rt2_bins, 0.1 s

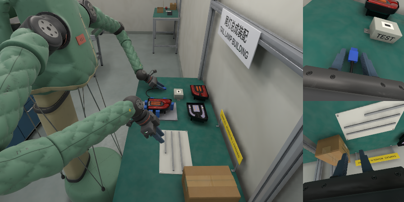R 556 -355 1006, 57 0 -82, 0 100 0, 30. L 576 381 816, 84 -1 -54, -1 -100 0, 40. Base. Camera 537 -925 1616, -3 81 -58, 100 4 0

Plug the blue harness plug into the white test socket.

0 128 128 128 128 128 128 185 128 128 128 128 128 128 255 128 128 128
